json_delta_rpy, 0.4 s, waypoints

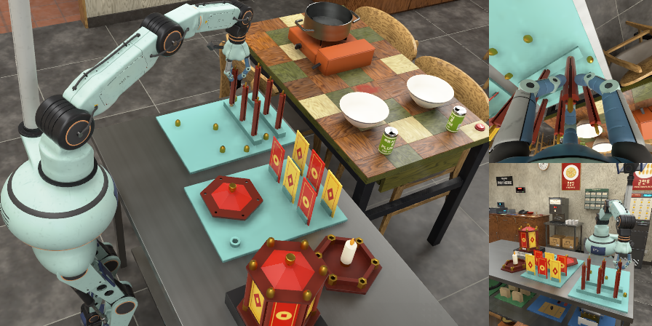R 643 234 991, 0 0 -100, 87 49 0, 18, tips 0 -16 146, 14 8 146, -16 9 146. Base. Camera -209 -1246 2186, 39 61 -69, 88 -47 8

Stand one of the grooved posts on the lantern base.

{"arm": {"position": {"x": -18.8, "y": -18.7, "z": 74.6}, "grip": 0.02, "thumb": {"thumb_x": 0.0, "thumb_y": 10.0, "thumb_z": -4.4}, "index": {"index_x": -13.5, "index_y": -7.4, "index_z": -7.4}, "middle": {"middle_x": 13.3, "middle_y": -7.6, "middle_z": -7.3}}, "base": {"forward": 0.1, "left": 0.0, "turn_left": 0.0}}
